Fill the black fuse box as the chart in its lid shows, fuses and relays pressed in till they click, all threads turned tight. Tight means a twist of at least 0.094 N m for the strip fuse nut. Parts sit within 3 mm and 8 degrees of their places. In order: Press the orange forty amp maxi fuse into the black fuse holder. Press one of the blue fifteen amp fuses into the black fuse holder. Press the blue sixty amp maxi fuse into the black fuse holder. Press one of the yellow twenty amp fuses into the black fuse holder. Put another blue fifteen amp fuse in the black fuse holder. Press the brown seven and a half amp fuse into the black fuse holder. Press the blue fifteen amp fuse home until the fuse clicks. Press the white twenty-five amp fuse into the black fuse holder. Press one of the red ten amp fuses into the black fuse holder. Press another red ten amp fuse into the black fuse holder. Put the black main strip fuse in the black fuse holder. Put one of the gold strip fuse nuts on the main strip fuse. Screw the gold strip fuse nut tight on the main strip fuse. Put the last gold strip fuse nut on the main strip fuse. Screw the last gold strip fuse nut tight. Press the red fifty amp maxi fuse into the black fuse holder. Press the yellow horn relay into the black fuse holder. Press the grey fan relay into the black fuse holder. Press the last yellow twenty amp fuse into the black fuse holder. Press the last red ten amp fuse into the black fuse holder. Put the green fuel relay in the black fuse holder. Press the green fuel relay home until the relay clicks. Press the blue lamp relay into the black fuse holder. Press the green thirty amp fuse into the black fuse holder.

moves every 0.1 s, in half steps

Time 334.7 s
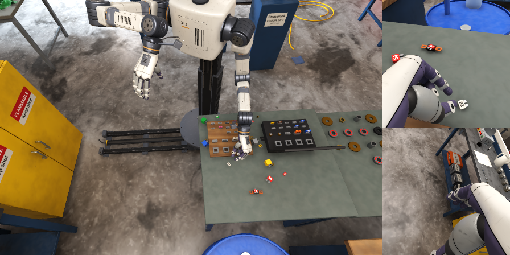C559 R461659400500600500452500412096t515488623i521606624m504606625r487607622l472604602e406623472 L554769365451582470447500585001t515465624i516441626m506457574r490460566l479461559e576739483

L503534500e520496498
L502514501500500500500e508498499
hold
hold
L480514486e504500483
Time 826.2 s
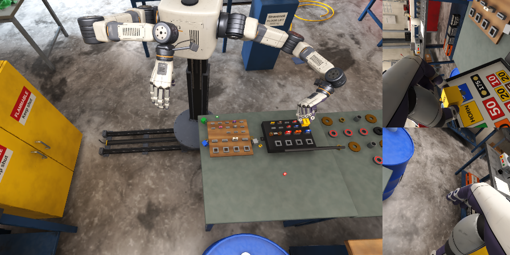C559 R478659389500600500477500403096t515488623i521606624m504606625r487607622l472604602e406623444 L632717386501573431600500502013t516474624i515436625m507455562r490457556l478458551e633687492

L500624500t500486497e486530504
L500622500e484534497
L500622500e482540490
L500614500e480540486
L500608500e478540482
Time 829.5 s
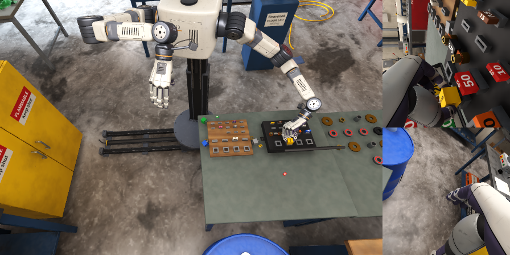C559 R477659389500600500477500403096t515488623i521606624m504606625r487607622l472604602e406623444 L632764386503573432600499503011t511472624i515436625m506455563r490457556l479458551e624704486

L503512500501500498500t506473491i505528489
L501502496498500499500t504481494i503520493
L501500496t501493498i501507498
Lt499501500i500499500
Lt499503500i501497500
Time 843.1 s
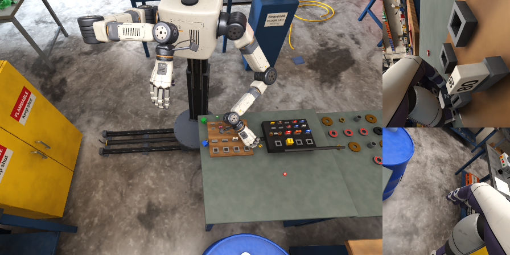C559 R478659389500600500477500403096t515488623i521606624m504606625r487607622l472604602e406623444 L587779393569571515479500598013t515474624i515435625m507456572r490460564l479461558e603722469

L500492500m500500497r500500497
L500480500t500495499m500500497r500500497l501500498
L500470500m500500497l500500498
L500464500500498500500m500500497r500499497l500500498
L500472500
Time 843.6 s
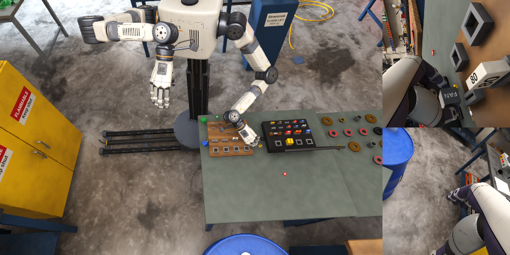C559 R478659389500600500477500403096t515488623i521606624m504606625r487607622l472604602e406623444 L587774393569571515478500598013t515474624i515435625m507456568r490460560l479460555e605721468

Lm500500498l500499498
hold
hold
L502498510490496502500
L503494521478492508500
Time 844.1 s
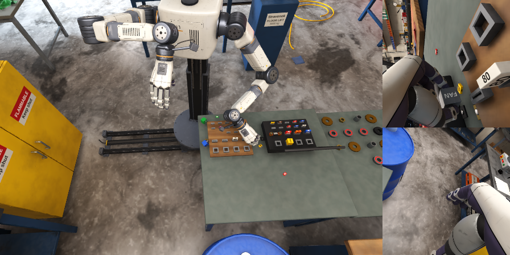C559 R478659389500600500477500403096t515488623i521606624m504606625r487607622l472604602e406623444 L587772393568571515478501597013t515474624i515435625m507456566r490459559l478459553e605721469

L507492535466486513500e524494543
L511490543458480517500e525492555
L512490549453478518500
L510490547454476521500
L510490547455476523500t501494499i501506498r500499499
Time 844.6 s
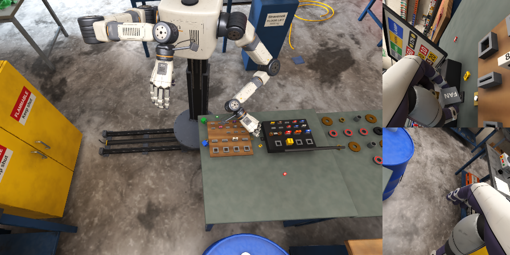C559 R478658389500600500477500403096t515488623i521606624m504606625r487607622l472604602e406623444 L589770404555583495458533584013t515474624i515435625m507456566r490459559l478459553e610719484

L510490547455476525500t501495499i501505498
L512492549457474527500e506488565
L512492549457474529500i500505499e504488564
L512490549459474531500e500488565
L510492550460474532500e496486567
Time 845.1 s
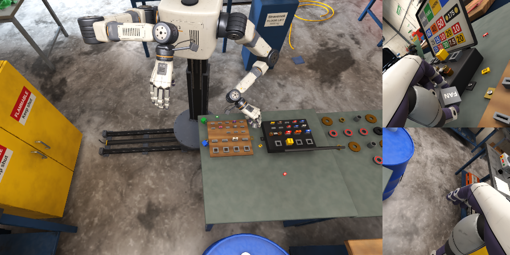C559 R478659389500600500477500403096t515488623i521606624m504606625r487607622l472604602e406623444 L591768416537588471431547555014t516474624i515435625m507456566r490458558l478459553e612716502

L510492550462472533500e495482569
L512492549462472536500
L511494546464474537500
L511498546465476539500
L511506537467476540500e490476556
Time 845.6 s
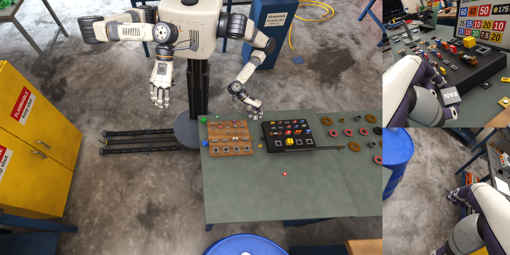C559 R478659389500600500477500403096t515488623i521606624m504606625r487607622l472604602e406623444 L593766427520584449410536523013t516474624i515435625m507456566r490458558l478459553e609710521

L508518528468476541500e487482547
L504532517471478541500e482492537
L502540507476482538500t500494499i501506499e468504536
L502540501485488524500e455516535
L502534501494496511500t499492498i501508498m500499499e454520527
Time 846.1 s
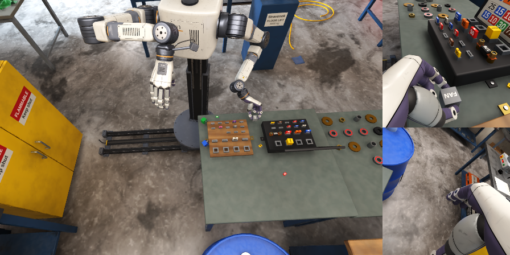C559 R478659389500600500477500403096t515488623i521606624m504606625r487607622l472604602e406623444 L594773431503572430400503498013t515474624i515435625m507456566r490458558l478459553e602709531

L499520502t500494499i501506499e473512514
hold
L500500500500500500500
L501500498i501507498
hold
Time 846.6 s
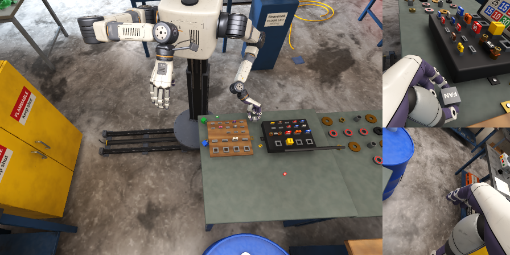C559 R478659389500600500477500403096t515488623i521606624m504606625r487607622l472604602e406623444 L594776431503571430400502498014t515474624i515435626m507455565r490458558l478459553e598711533

hold
L500500500e492504504
L500502497t501495499i501504499e485506508
Lt500498500i500501500
Lt500501500i500499500
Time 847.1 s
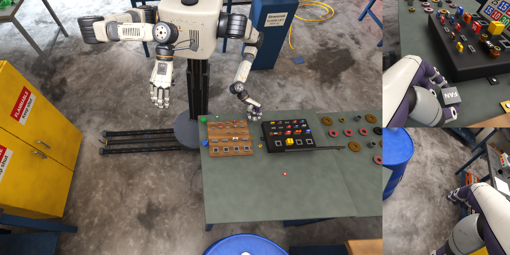C559 R478658389500600500477500403096t515488623i521606624m504606625r487607622l472604602e406623444 L594776431503571430400502498014t515474624i516435625m507455565r490458558l478459553e596712534

Lt500503500i500497500
Lt500504500i500497500
hold
Lt500501500i500497500m500501503r500500502l500500502
Lt500499500m500501505
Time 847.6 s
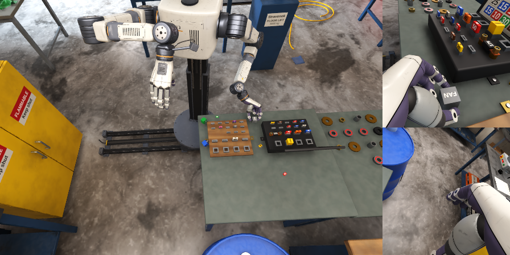C559 R478659389500600500477500403096t515488623i521606624m504606625r487607622l472604602e406623444 L594776431503571430400502498020t515478624i516430626m507456566r490458559l478459554e596712534

L500498500m499501507r500503504l501502503
L500486500m499500506r500503504l501502503e486500514
L500472500l501501503e475498524
L499464502m500500502r500500502e485492521
L499464502i499500500r500500502l500500502
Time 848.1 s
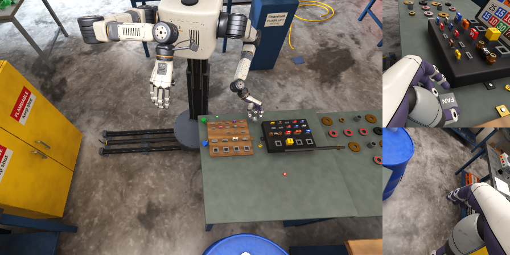C559 R477658389500600500477500403096t515488623i521606624m504606625r487607622l472604602e406623444 L594770431503571430400502498019t515477624i516429626m506457573r490461564l479461558e593711537

L502478501m500500501l500500502
L501492498r500499502
hold
hold
hold
L502500501 B500499500
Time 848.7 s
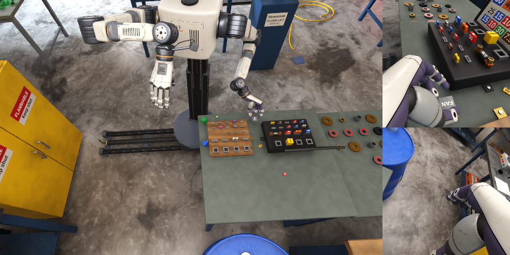C559 R478659389500600500477500403096t515488623i521606624m504606625r487607622l472604602e406623444 L594768431503571430400502498019t515477624i515429626m506457574r490460566l479461559e594710538

L507500501 B501498500
L510500501 B501496500
L511500499 B501493500
L516500500 B502492500
L519500503 B503491500
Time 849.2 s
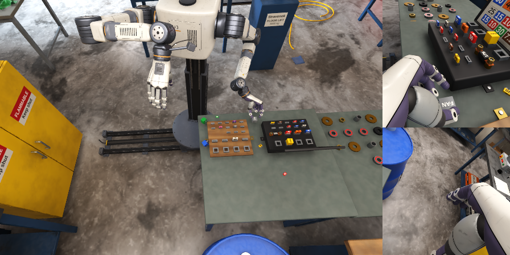C559 R474658389500600500477500403096t515488623i521606624m504606625r487607622l472604602e404623444 L594768431503571430400502498019t515477624i515429626m506457574r490460566l479461559e592709538

L523500501 B503489500
L525500498e518488497 B503487500
L527498499e521486497 B504486500
L528498500e518486500 B504486500
L530500502e516486500 B504485500
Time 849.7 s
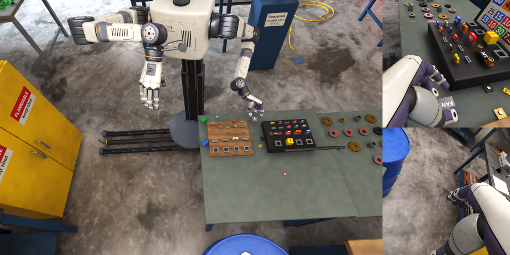C559 R467659388500600500477500403096t515488623i521606624m504606625r487607622l472604602e397623443 L594768431502571430400502498019t515477624i515429626m506457574r490460566l479461559e589706538

L531500500e516486500 B504485500
L533500501e517486498 B504484500
L533500501 B504484500
L531500500 B505484501
L530500499 B504485501
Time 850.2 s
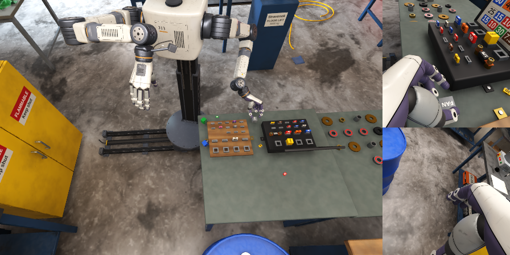C559 R458658388500600500477500403096t515488623i521606624m504606625r487607622l472604602e388623443 L594768431503571430400502498019t515477624i515429626m506457574r490460566l479461559e585702537

L530500499 B503486500
L531500500 B504486500
L527500502e517486496 B504487500
L524500499 B503488500
L521500499 B503490500
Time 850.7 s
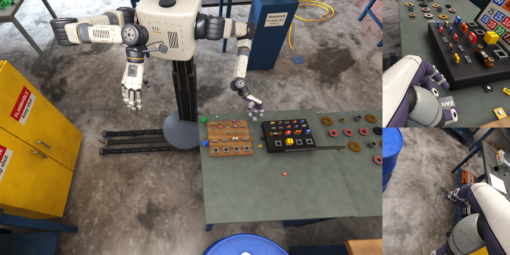C559 R451659388500600500477500403096t515488623i521606624m504606625r487607622l472604602e380623443 L594768431503571430400502498019t515477624i515429626m506457574r490460566l479461559e581699537

L518500500 B503491500
L516500500 B502492500
L513500500 B501494500
L509500502 B501496500
hold
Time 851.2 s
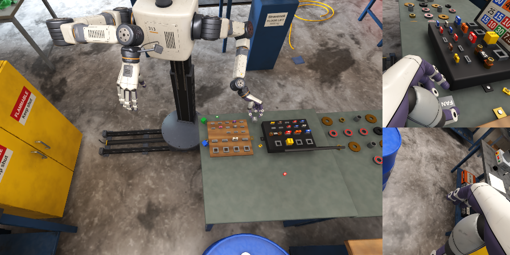C559 R448658388500600500477500403096t515488623i521606624m504606625r487607622l472604602e377623443 L593768431503571430400502498019t515477624i515429626m506457574r490460566l479461559e578698536

hold
L501502498
hold
hold
hold
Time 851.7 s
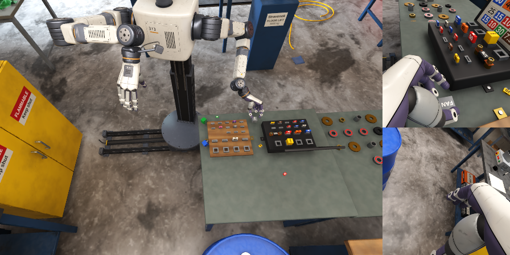C559 R448659388500600500477500403096t515488623i521606624m504606625r487607622l472604602e377623443 L594768431503571430400502498019t515477624i515429626m506457574r490460566l479461559e578698536

hold
hold
hold
hold
Le469520516
Le434540529
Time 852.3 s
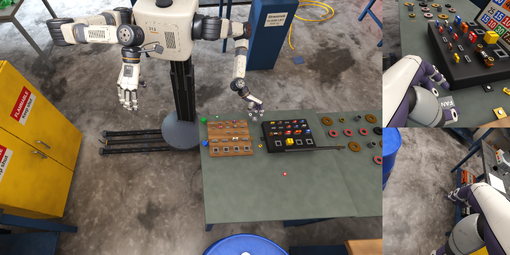C559 R448659388500600500477500403096t515488623i521606624m504606625r487607622l472604602e376623443 L594769431503571430400502498019t515477624i515429626m506457574r490460566l479461559e575699537

Le419548529
Le420546522
Le420546514
Le423542508
Le423540501
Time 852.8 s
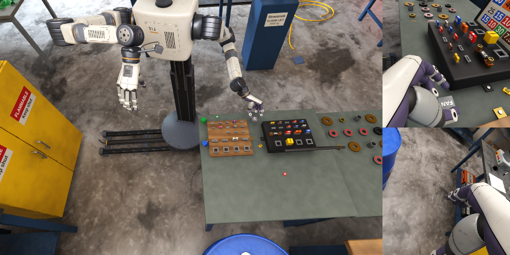C559 R448659388500600500477500403096t515488623i521606624m504606625r487607622l472604602e376623443 L594768431503571430400502498019t515477624i515429626m506457574r490460566l479461559e554712542

Le427536497
hold
Le481508497
hold
hold
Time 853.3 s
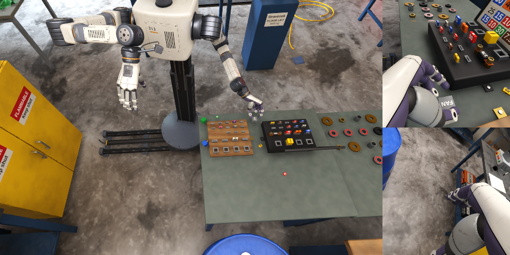C559 R448659388500600500477500403096t515488623i521606624m504606625r487607622l472604602e376623443 L594768431503571430400502498019t515477624i515429626m506457574r490460566l479461559e544716541

hold
L500496500510500501500t500503500i500498500
L500494497521500499500
L500492497537500499500
L500490497548500501500e586490462
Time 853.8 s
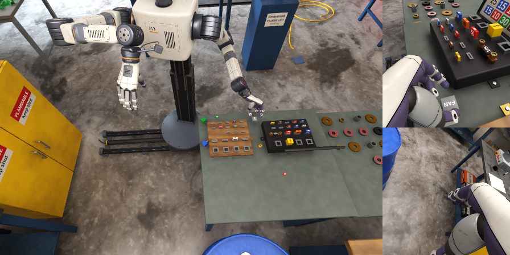C559 R448659388500600500477500403096t515488623i521606624m504606625r487607622l472604602e376623443 L594767431503583445400502498023t515480624i515427626m506456574r490460566l479461559e552715539

L498488496556502502500e593494445
L499488494558502502500e584502427
L499490494558500502500e573508415
L498494496556500502500
L500504497543500502500
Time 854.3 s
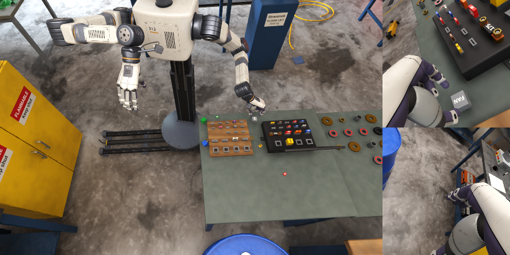C559 R448659388500600500477500403096t515488623i521606624m504606625r487607622l472604602e376623443 L593766432500600491400500499023t515480624i515427626m506456574r490460566l479461559e572716522

L500514497526500500500
L500512500513500500500
hold
hold
hold
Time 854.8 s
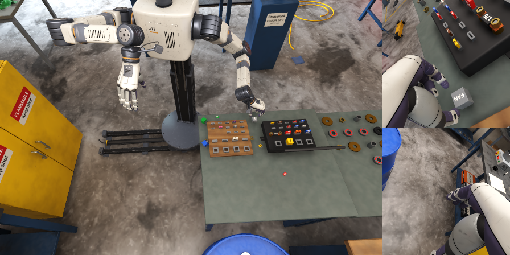C559 R448658388500600500477500403096t515488623i521606624m504606625r487607622l472604602e376623443 L593768432500600500400500499023t515480624i515427626m506456574r490460566l479461559e575717516

L501518493500502500500
L502536486500504500500
L500538487
L499530494e498504493
L500518500
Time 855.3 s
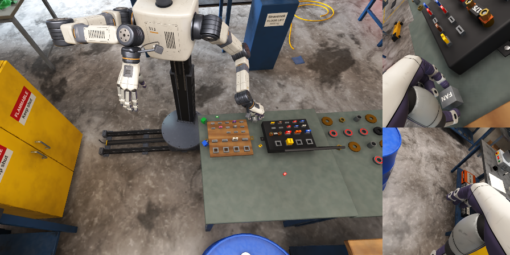C559 R448659388500600500477500403096t515488623i521606624m504606625r487607622l472604602e376623443 L593775430500600500400500501023t515480624i515427626m506456574r490460566l479461559e574719514

hold
hold
Lt500494500i500506500
hold
Li500506500
Lt500496500i500506500
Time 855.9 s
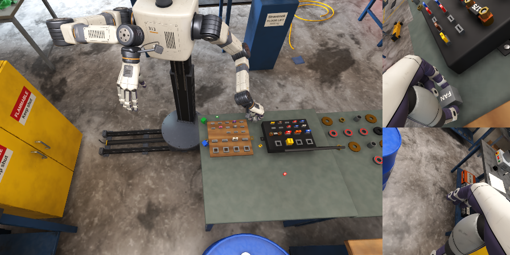C559 R448659388500600500477500403096t515488623i521606624m504606625r487607622l472604602e376623443 L593776430500600500400500501015t515474624i515432626m506457574r490460566l479461559e574719514

Lt500496500i500506500
Lt500499500i500503499
Lt501494499i501507498m500500499r500500499l500500499
Lt501488497i502512496m500500497r500500497l500500497
L500500500t501485496i502514496l501500497
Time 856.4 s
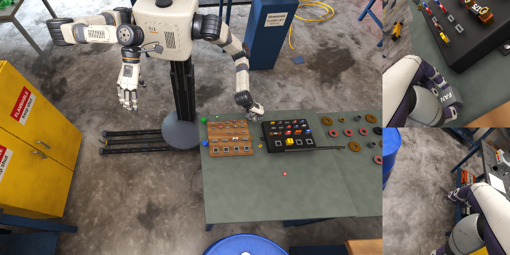C559 R448659388500600500477500403096t515488623i521606624m504606625r487607622l472604602e376623443 L593776430500600500400500501013t515474625i515435625m506456573r490460565l479461558e574719514

L500490500m500500497r500500497
L500480500t502484496i502514496m500500497r500500497l501499498
L500468500m500500497l501500498
L500464500m500500497r500500497l500500498
L500476500t501485496i502515496m500500497r500500497l500500498
